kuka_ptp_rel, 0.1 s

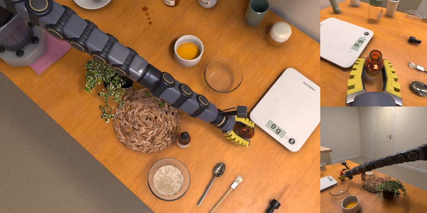R joints -17 36 1 2 56 2 123, 721 219 789, 83 30 -47, 34 -94 0, 34. Camera 677 -87 1668, -21 23 -95, 75 66 -1

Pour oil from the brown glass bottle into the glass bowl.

GRIP(1.2)
